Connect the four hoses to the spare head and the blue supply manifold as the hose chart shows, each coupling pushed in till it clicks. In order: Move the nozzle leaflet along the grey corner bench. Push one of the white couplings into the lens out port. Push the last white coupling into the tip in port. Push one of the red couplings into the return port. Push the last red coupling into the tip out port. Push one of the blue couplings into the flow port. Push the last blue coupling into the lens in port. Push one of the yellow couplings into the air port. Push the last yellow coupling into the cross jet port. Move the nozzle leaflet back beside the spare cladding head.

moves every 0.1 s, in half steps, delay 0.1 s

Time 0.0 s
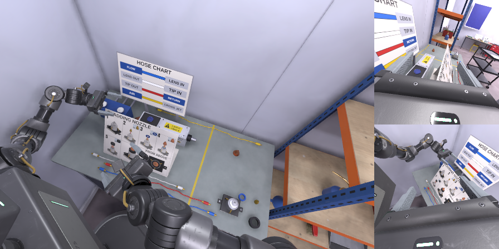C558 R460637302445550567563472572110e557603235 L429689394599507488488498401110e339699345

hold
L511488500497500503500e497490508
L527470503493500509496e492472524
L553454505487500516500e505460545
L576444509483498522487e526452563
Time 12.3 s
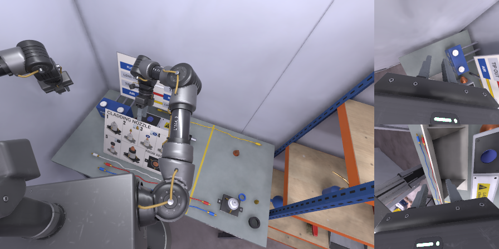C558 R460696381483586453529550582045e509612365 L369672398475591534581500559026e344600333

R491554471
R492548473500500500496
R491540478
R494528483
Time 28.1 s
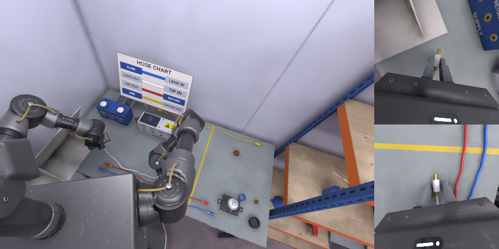C558 R516765318537593499496500400029e521669360 L397748369476590537582498558014e370643345

hold
hold
hold
hold
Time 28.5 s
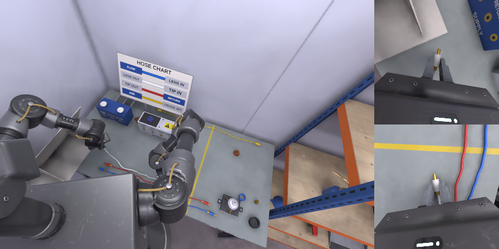C558 R516765318537593499496500400015e521669360 L397748369476590537582498558014e370643345

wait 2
R502482506500494500500 L501496504500506500500
R504464511502486499500 L505492507500512500500e480504499
R506448526502474499500 L511488517502518499500e471508498
R506444538504466499500e481448522 L518490525501524497500e477504500
R509444552504462500500e481430522 L524490536501528497500e487490501
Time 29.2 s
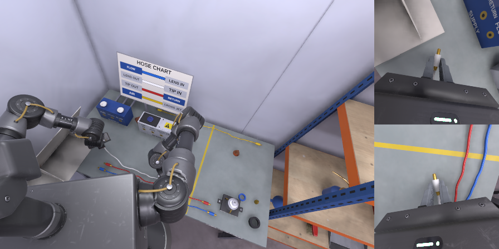C558 R517759320537593503505501400015e520665362 L398747370479590539585498552014e367644345

R510450560504460500500e493426520 L533490536501530497500
R506456566503460501500 L546490536501528497500
R502460568503460501500 L558490533501530497500
R496470568504460500500 L567494530501530497500
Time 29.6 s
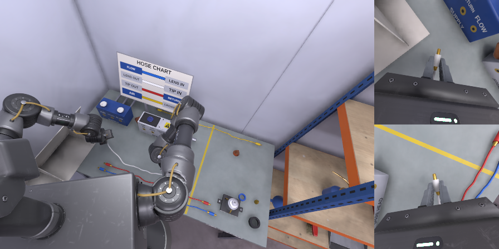C558 R518749332534593515532503405015e519651366 L404745377488590543594496535014e366642345

R491482566504460500500 L571496524501530497500
R484492564503460503500 L576498520501528497500
R482498565503460503500 L579498517501530497500e530516499
R482500560503460503500e567494479 L580500512501530497500e525520497
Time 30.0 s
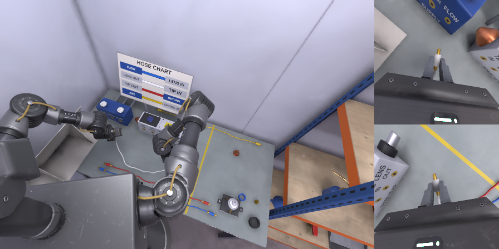C558 R517745343529592524554505416015e528643364 L416744382497589545598495517014e372642345

R481500557503460503500e567500474 L579500510501528497500e529516497
R478498554503460503500e575506467 L578498508501528497500e530518499
R476502550504460505500e579518461 L578500507499530498500e529526493
R477512547504460505500e583530453 L574512508499530498500e529530493
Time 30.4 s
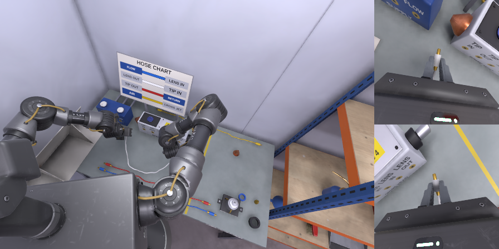C558 R512745357519592533577508436015e541643360 L434744385508589544600493495014e379646345

R480524544501462504500e574534452 L569524506499528496500e527542492
R486536535501464504500e562534455 L555534504500524496500e522544490
R489538528501470504500 L540538504501520497500e517544489
R492534518501478504500 L523536504502516499500e511540489
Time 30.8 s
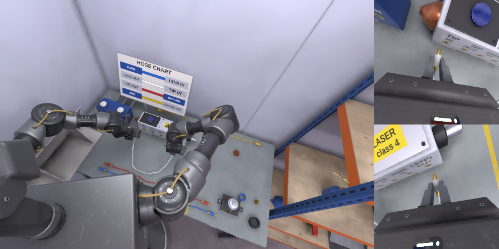C558 R509749366507592538590510458015e555648352 L448748387518589541597492476014e384653343

R494526511501486502500 L514526503500510500500e507534491
R497514503 L503512503
L500504500499502498500
hold
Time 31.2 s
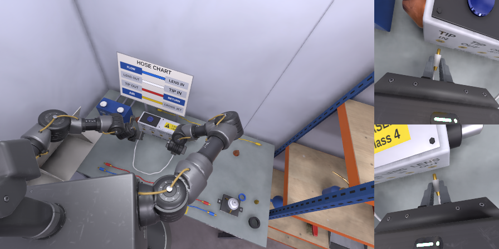C558 R508754369502592539594511468015e558652348 L451754387521589540595492468014e386660341

R499500498
hold
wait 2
R500500506501500502500 L502500506
R502500512 L505500513501500502500
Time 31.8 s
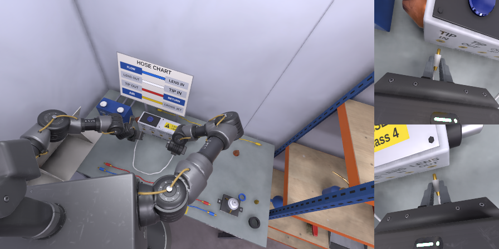C558 R508754368502592539594511468015e559652348 L451754387522589539594491468014e385660341

R504500516 L506500517
R506500515 L506500515
R506500515 L505500513
R503498514 L505500513
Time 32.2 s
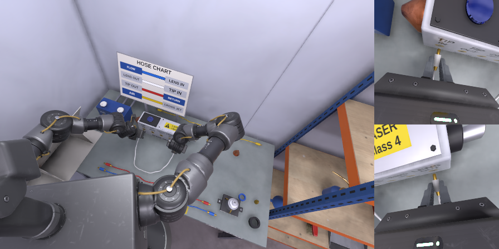C558 R509755371501592539594512468015e560652347 L452754390521589540594492468014e388660341

R503498514 L503500514
R503498514 L503500514
R506500517 L506498515
R508500521 L508500521
